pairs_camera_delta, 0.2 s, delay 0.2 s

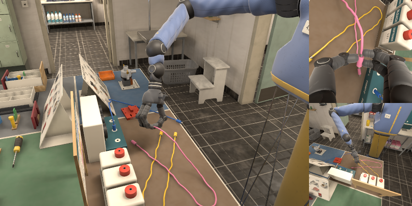R -13 115 1089, -8 100 -3, -79 -8 -60, 7, tips 0 -16 157, 15 13 160, -15 15 159. Base. Camera 764, 0 -87 -49

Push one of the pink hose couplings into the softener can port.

position x=-1 y=-16 z=-69 rotation rx=-19.2 ry=+13.7 rz=+6.4 grip=-7 thumb thumb_x=+0 thumb_y=+16 thumb_z=-10 index index_x=+0 index_y=-14 index_z=-7 middle middle_x=+0 middle_y=-15 middle_z=-7 | base forward=+0 left=+0 turn_left=+0.0
